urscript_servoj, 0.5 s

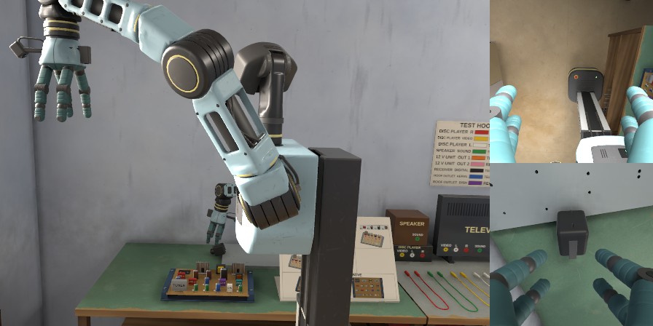R joints -36 53 44 58 72 -68 -136, 198 -726 79, 19 -3 -98, 18 98 0, 50, tips 18 -33 131, 19 33 131, -19 33 131, -19 -33 131. L joints 156 14 -140 56 -28 110 -65, 460 180 658, 0 0 -100, 0 -100 0, 112, tips 19 66 131, 19 -66 131, -19 -66 131, -19 66 131. Torso joints 784. Base. Camera 156 962 702, -5 -98 -17, -100 4 3
servoj([-0.6204, 0.9242, 0.7707, 1.0061, 1.2551, -1.1933, -2.3656]) # right
rq_move(142) # right
set_thumb([0.018, -0.033, 0.131]) # right
set_index([0.019, 0.033, 0.131]) # right
set_middle([-0.019, 0.033, 0.131]) # right
set_ring([-0.019, -0.033, 0.131]) # right
servoj([2.7160, 0.2448, -2.4369, 0.9807, -0.4828, 1.9274, -1.1432]) # left
rq_move(0) # left
set_thumb([0.019, 0.066, 0.131]) # left
set_index([0.019, -0.066, 0.131]) # left
set_middle([-0.019, -0.066, 0.131]) # left
set_ring([-0.019, 0.066, 0.131]) # left
set_torso([0.784])
set_base([0.000, 0.000, 0.0000])

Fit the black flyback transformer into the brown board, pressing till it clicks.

servoj([-0.5619, 0.9131, 0.7000, 0.9624, 1.2354, -1.1344, -2.3882]) # right
rq_move(141) # right
servoj([2.7149, 0.2437, -2.4389, 0.9801, -0.4819, 1.9261, -1.1447]) # left
set_base([0.000, 0.000, 0.0002])
